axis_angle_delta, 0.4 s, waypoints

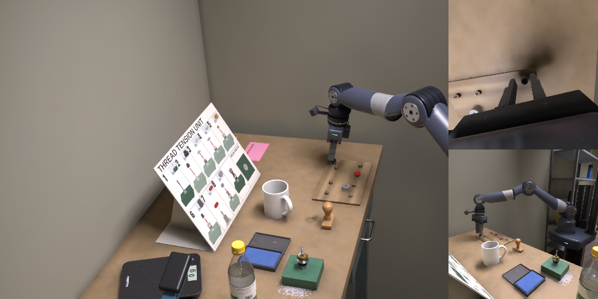R 668 -299 45, 15 5 -99, 26 -96 -1, 30. Camera 19 1376 1103, 47 -73 -49, -87 -49 -10

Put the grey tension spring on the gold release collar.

position: -0.1 0.1 -2.3
